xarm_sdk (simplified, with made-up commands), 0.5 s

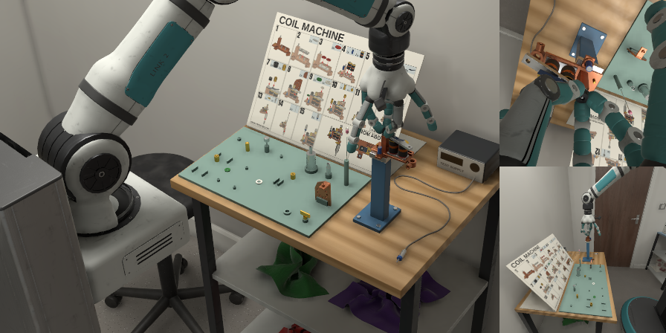R 670 -121 236, 0 0 -100, 41 91 0, 7, tips 0 -11 146, 89 -29 145, 6 10 146, -8 10 146, -90 -29 145. Base. Camera -444 -944 1162, 54 60 -59, 71 -70 -6
arm.set_servo_cartesian([669.8, -120.7, 235.8, -179.9, -0.1, 155.7])
arm.set_gripper_position(37)
arm.move_thumb(0.0, -10.5, 145.7)
arm.move_index(89.5, -29.2, 144.8)
arm.move_middle(5.6, 9.8, 146.3)
arm.move_ring(-7.9, 9.6, 146.2)
arm.move_little(-89.8, -29.5, 145.2)
base.move(0.0, 0.0, 0.0)

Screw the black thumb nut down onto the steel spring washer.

arm.set_servo_cartesian([671.0, -121.2, 236.5, -180.1, 0.3, 124.5])
arm.set_gripper_position(79)
arm.move_thumb(-1.0, 14.5, 126.7)
arm.move_index(89.6, -29.2, 144.7)
arm.move_middle(-11.2, -11.5, 126.7)
arm.move_ring(11.1, -11.4, 126.2)
arm.move_little(-89.0, -29.1, 145.4)
base.move(0.0, -0.1, 0.0)
